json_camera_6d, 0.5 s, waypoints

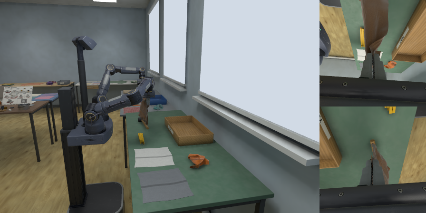R -104 -25 1727, -6 85 52, -98 5 -18, 2. L -159 -155 1911, 11 94 -33, 98 -4 19, 2. Base. Camera 688, 0 -97 -25
{"right": {"position": [-0.104, -0.025, 1.727], "rotation": [0.180, 0.524, -0.832, -0.982, 0.047, -0.183], "gripper": 0.002}, "left": {"position": [-0.159, -0.155, 1.911], "rotation": [-0.162, 0.339, 0.927, 0.981, -0.045, 0.188], "gripper": 0.002}, "base": [0.000, 0.000, 0.000]}

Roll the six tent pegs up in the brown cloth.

{"right": {"position": [-0.099, -0.053, 1.697], "rotation": [0.188, 0.292, -0.938, -0.982, 0.044, -0.183], "gripper": 0.000}, "left": {"position": [-0.148, -0.126, 1.908], "rotation": [-0.182, 0.132, 0.974, 0.981, -0.044, 0.189], "gripper": 0.000}, "base": [0.000, 0.000, 0.000]}
